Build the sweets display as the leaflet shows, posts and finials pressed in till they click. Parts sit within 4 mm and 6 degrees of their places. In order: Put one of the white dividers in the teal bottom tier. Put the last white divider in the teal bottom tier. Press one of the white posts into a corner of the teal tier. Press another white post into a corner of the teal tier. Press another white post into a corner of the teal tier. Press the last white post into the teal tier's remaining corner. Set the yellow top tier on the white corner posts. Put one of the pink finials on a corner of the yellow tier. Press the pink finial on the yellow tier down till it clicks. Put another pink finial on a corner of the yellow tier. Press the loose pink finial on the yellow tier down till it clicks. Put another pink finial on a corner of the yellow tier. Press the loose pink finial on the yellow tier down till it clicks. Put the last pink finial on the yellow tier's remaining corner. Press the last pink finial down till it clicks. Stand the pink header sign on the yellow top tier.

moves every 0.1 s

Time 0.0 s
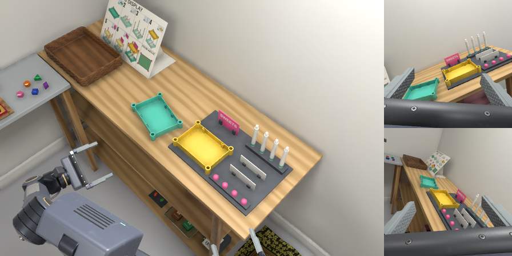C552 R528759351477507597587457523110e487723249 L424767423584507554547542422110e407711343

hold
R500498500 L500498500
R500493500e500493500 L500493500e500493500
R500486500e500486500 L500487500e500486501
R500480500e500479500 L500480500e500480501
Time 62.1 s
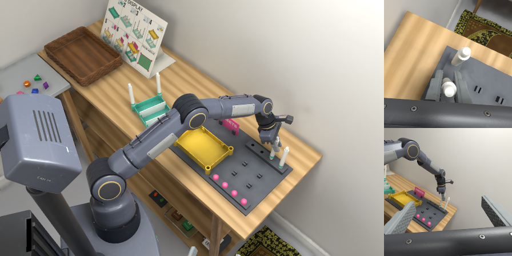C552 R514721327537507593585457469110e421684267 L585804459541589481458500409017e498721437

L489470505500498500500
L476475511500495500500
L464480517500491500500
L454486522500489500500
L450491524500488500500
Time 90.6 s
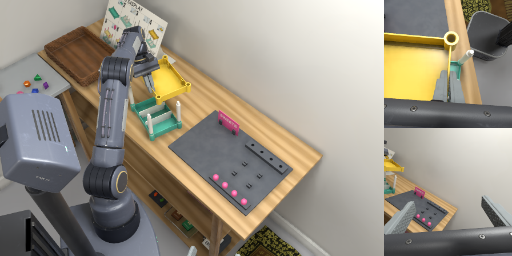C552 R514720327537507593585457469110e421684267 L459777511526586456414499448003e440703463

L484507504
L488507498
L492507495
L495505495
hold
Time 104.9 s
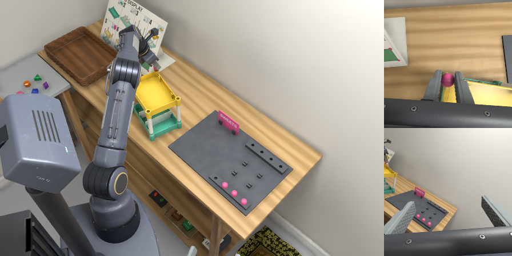C552 R514720327537507593585457469110e421684267 L461779552536590525558500418021e447705462

L498487498
L493487494
L488491490
L484494488
L484496489
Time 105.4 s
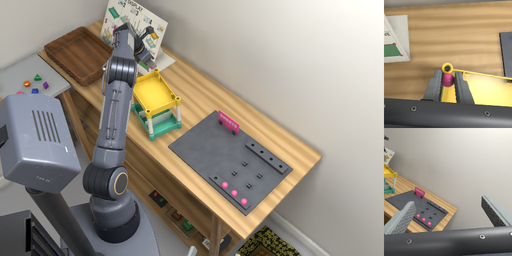C552 R514720327537507593585457469110e421684267 L456775548536590525558500418021e445700459

L490497493
L496499496
hold
L500499499
hold
hold
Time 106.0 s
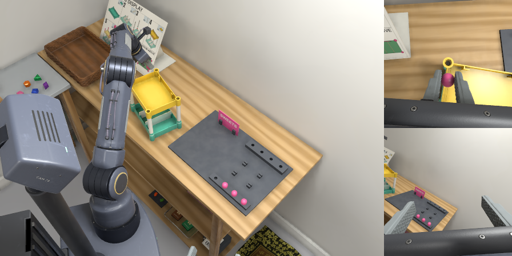C552 R514720327537507593585457469110e421684267 L454774547536590525557500418021e444699458

L508503505
L516507510
L519511511
L514512508
L507513504
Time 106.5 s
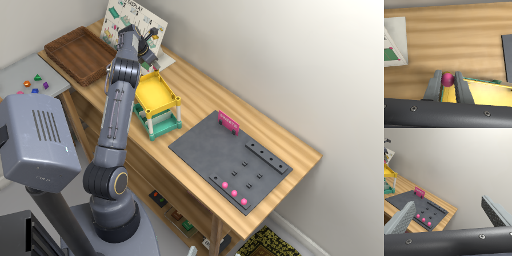C552 R514721327537507593585457469110e421684267 L461779552536590525557500418021e446704462

L502513500500500500510
L499507499500500500509
L499502499
hold
L500498499
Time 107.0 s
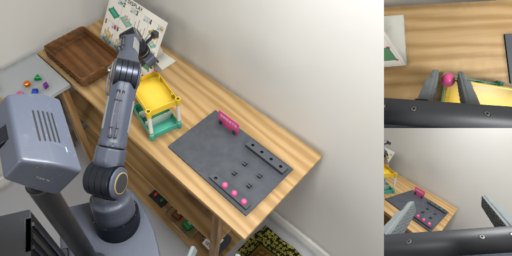C552 R514721327537507593585457469110e421684267 L461782552536590525557499418030e447706463

L500492499
L501486499
L501483500
L501485500
L500490499
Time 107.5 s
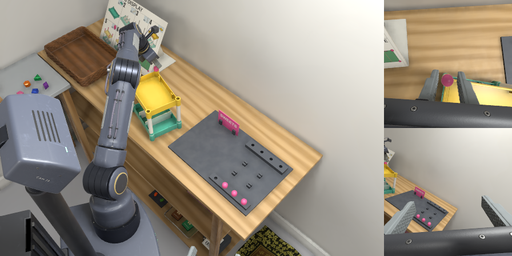C552 R514721327537507593585457469110e421684267 L462776552536590525557500418030e447705462

hold
hold
L499500499500500500470
hold
hold
